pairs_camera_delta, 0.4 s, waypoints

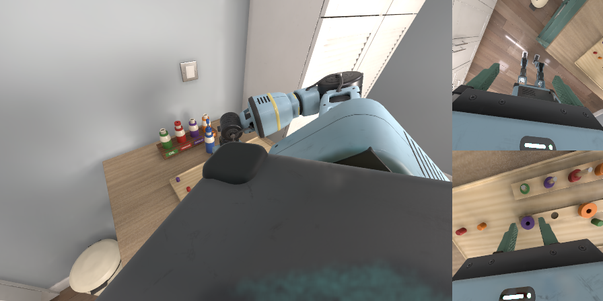R -1 61 662, -8 67 74, 81 -39 44, 44. L -319 145 60, 0 74 67, 50 -58 65, 110. Base. Head -60 42. Camera 1422, 0 -74 -67

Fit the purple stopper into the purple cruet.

R: position x=+0 y=+14 z=+11 | L: position x=+0 y=+0 z=+0 | base forward=+0 left=+0 turn_left=+0.0
